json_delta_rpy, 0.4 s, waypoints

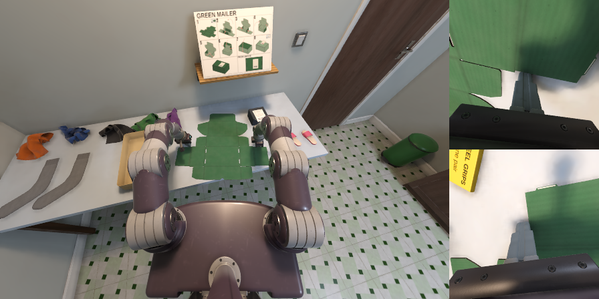R 601 -231 796, 21 -17 -96, -98 -1 -21, 0. L 604 246 796, 22 -16 -96, 4 99 -15, 0. Base. Head 0 57. Camera 16 0 1647, 54 0 -84, 0 -100 0

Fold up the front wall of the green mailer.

{"right": {"position": {"x": -46.7, "y": -11.2, "z": -2.7}, "rotation": {"roll": -0.2, "pitch": 9.3, "yaw": 0.0}}, "left": {"position": {"x": -45.7, "y": -12.1, "z": -2.5}, "rotation": {"roll": -0.3, "pitch": 10.4, "yaw": 0.1}}, "base": {"forward": -0.4, "left": 0.0, "turn_left": 0.0}, "head": {"pan": 0.1, "tilt": 0.0}}
